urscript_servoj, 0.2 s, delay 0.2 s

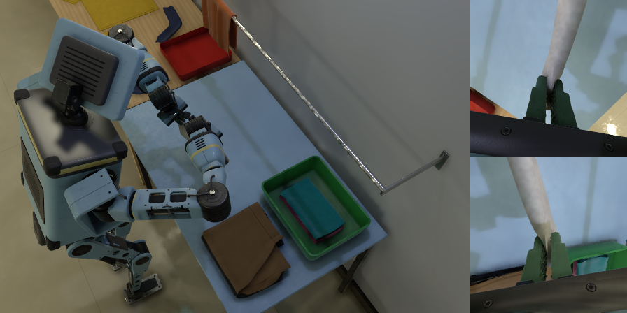R joints 115 38 -98 116 75 -76 -23, 482 -124 248, 32 8 -94, 92 22 33, 8. L joints 114 23 -96 117 74 -90 18, 434 64 245, 31 8 -95, -92 -22 -32, 8. Torso joints 467. Base. Camera 47 -1034 1730, 27 47 -84, 86 -51 -1
servoj([2.0068, 0.6617, -1.7098, 2.0270, 1.3074, -1.3273, -0.3984]) # right
rq_move(237) # right
servoj([1.9835, 0.4035, -1.6791, 2.0417, 1.2982, -1.5680, 0.3100]) # left
rq_move(238) # left
set_torso([0.467])
set_base([0.000, 0.000, 0.0000])

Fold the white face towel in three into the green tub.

servoj([2.0087, 0.6758, -1.7086, 2.0405, 1.3049, -1.3204, -0.4247]) # right
rq_move(242) # right
servoj([1.9845, 0.3918, -1.6757, 2.0528, 1.2973, -1.5832, 0.3561]) # left
rq_move(240) # left
set_base([0.000, 0.000, 0.0001])
